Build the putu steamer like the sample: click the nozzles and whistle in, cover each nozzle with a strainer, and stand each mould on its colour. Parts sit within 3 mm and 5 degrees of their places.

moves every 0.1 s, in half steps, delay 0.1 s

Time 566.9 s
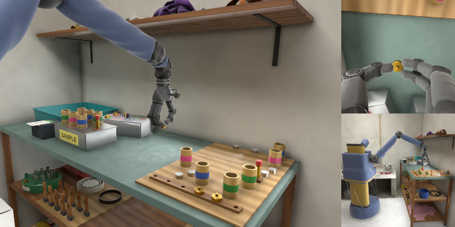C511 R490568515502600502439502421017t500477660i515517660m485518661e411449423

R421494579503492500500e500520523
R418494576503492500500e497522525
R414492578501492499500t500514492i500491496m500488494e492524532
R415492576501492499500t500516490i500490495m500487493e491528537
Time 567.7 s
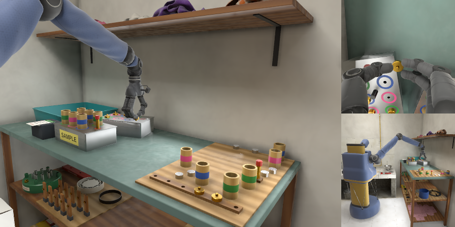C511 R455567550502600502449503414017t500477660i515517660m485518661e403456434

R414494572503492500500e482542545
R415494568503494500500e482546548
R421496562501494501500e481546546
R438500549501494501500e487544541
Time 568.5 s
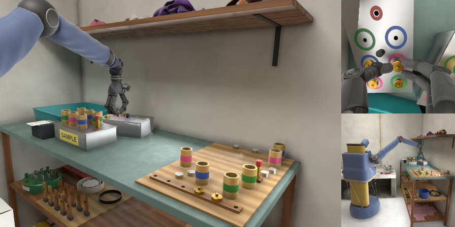C511 R430567572501600503455503411017t500477660i515517660m485518661e394466447

R500494497
hold
hold
R501494496
hold
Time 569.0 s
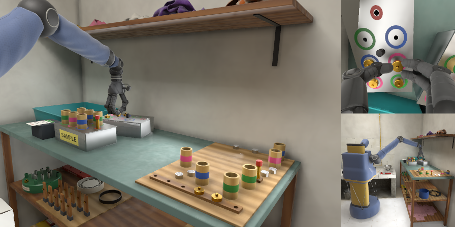C511 R430567572501600503455503411017t500477660i515517660m485518661e394466447

hold
hold
R499504499t500520487i500487493m500483491
R497512500t500522485i500485492m500481489
R499514499i500484492
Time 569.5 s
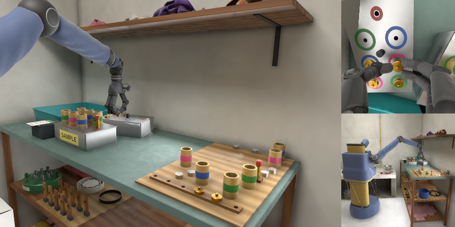C511 R430567572501600503455504411017t500477660i515517660m485518661e394466447

R499510499t500523485
R499508499501498499500
R500512497
R500516497500500500500
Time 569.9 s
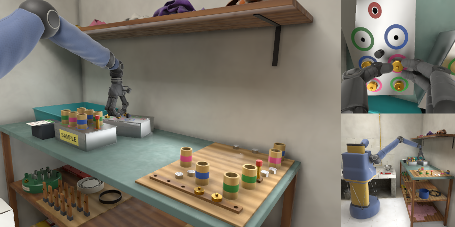C511 R430570572501600504456504411017t500477660i515517660m485518660e394467448

R500522497
R500526497
R500524497t500523485i500484491m500482491
R500524497
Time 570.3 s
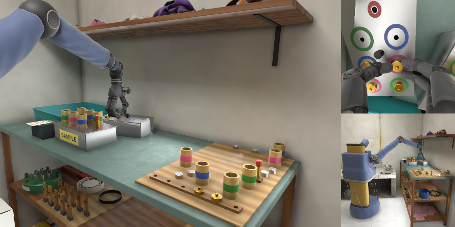C511 R430571572501600504456504411017t500476660i515516659m485517659e395468448

hold
R500504497
R501494496
R499492496
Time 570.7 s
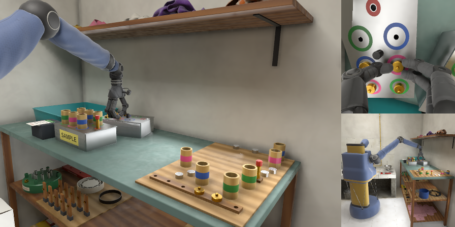C511 R430573572501600504456504411018t500477659i515518660m485518660e395468449

R499492496
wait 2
R499492496t500512494i500490495m500490495
R499490496t500500499i500499500m500499500
Rt500498500i500501500m500501500
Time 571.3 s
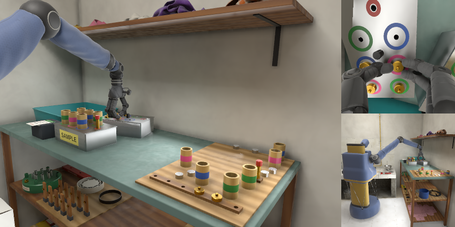C511 R430572572501600503455504411018t500478660i515518661m485518661e394468448

R499488496t500497500i500503500m500503500
R503474489t500495500i500505500m500505500
R510462476500502500500i500506500m500506500
R528458448499506499500t500499499m500504499e523478472
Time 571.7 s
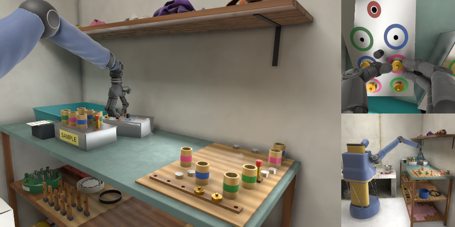C511 R430570571501600503455504411023t500475659i515520661m485521661e394467447

R542466420499510499500i500502499m500502499e537464455
R551476403499510499500e545460446
R554484398497510497500t500501500e543462444
R555492396497512497500
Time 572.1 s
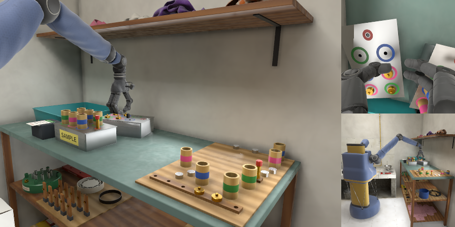C511 R438563557502600504451504413028t500474658i515524660m485524660e401456435

R555494399496512499500
R557498398496512499500e556480446
R557502395496512499500e579490440
R557506395496510499500e590502438
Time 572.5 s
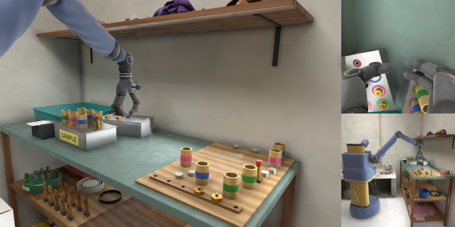C511 R450563536503600502443504418027t500474659i515524660m485524660e411447420

R557506395496510499500e593510438
R555506396494512497500e592516436
R555504396494512497500e572510439
R554504398494512497500
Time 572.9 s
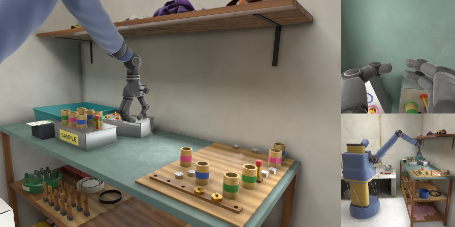C511 R461564517504600501438503422027t500474659i515524660m485524660e432447402

R554504398496512499500
R554504398497510497500
R557504395497510497500
R555504396496512499500
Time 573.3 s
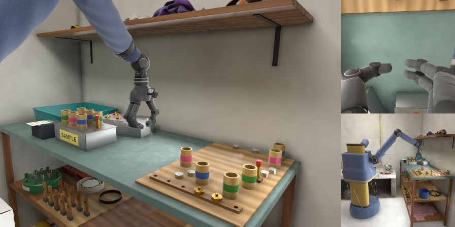C511 R474566493505600499431503428027t500474659i515524660m485524660e442445386

R555504399496512499500
R555504399496512499500
R554504398496510499500
R554504398496510499500e511496448
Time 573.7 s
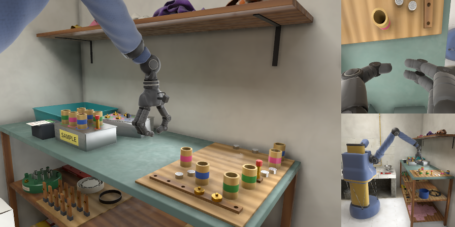C511 R484568474505600497426502433027t500474659i515524660m485524660e447443370

R555504399497512497500e508496448
R555504399499512499500e518504444
R555504399497512500500e538520436
R555504396496510499500e552536430
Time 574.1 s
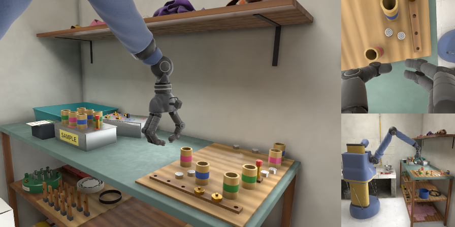C511 R498569450506600495420502440027t500474659i515524660m485524660e449442355

R554506398496510499500e556546426
R554506398496512499500e558554425
R552504402496512499500e558560425
R554504403496510499500e559568426
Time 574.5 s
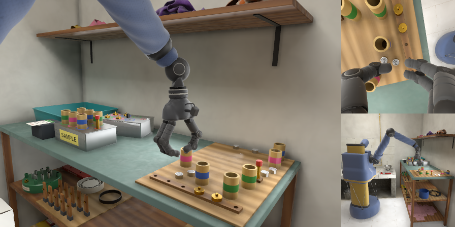C511 R510571428505600494415501447027t500474659i515524660m485524660e460451336

R548504412496510499500e555570433
R536504431496508499500e543560453
R522500457496506499500e530542476
R509498480e518522499
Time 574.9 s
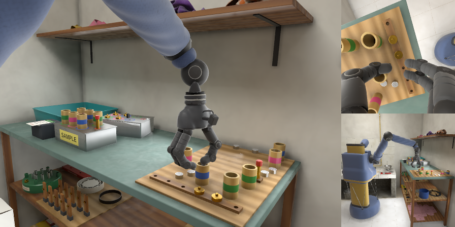C511 R520573410505600492412501453027t500474659i515524660m485524660e470464318

hold
hold
hold
hold
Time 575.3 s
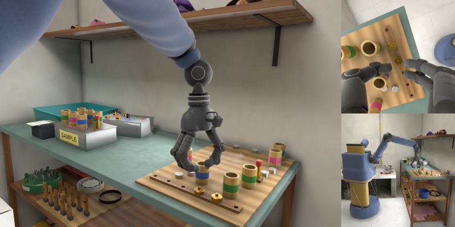C511 R521573407505599491411500454027t500474659i515524660m485524660e471466316

hold
R496496501
R494496503
hold
hold
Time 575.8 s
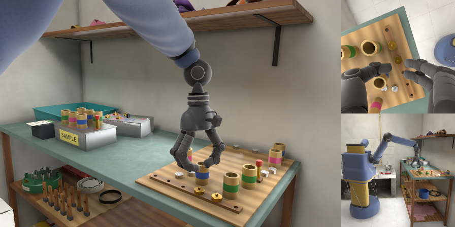C511 R521573407505599491411500454027t500474659i515524660m485524660e471466317

hold
R499512501507492504500e522534482
R499526499514484509500e535562458
R500540497514484509500e536564460
R499546499510490504500e526546478
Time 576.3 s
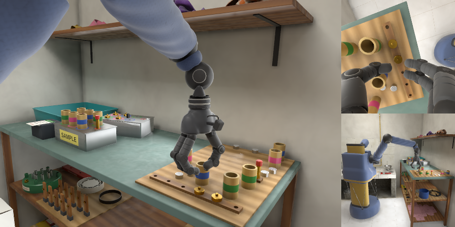C511 R521576407503600496414500449027t500474659i515524660m485524660e474472311

R497550503e513520499
R497548500e503498514
R497530500e503496514
R497514500e506504509
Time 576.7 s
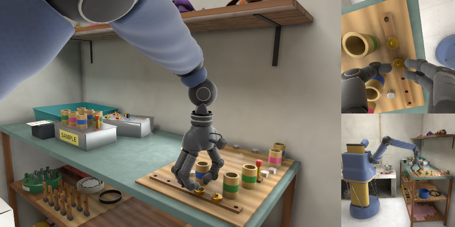C511 R521587408500600500416500445027t500474659i515524660m485524660e477476309

hold
hold
R497496500t500504500i500496500m500496500
Rt500505500i500495500m500495500
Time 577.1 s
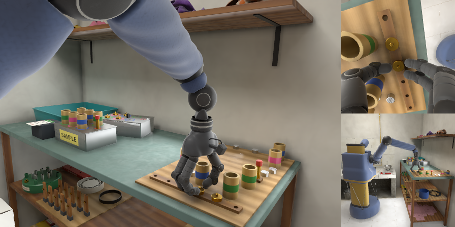C511 R521589407501600500416501445027t500474659i515524660m485524660e477476309

R497498500m500495500
Rt500503500i500495500m500495500
Rt500498500i500500501m500495500
Rt500501498i500498499m500498499
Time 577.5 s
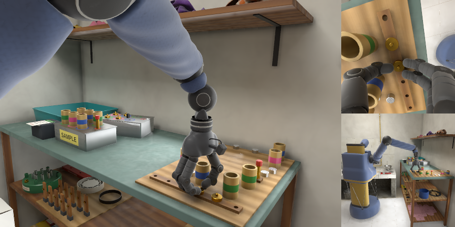C511 R521589407501600500416501445019t500478659i515520660m485520660e477476309

Rt500508495i500494496m500494496
Rt500511494i500492496m500493496
Rt500509496i500494497m500494497
Rt500510494i500492496m500493496
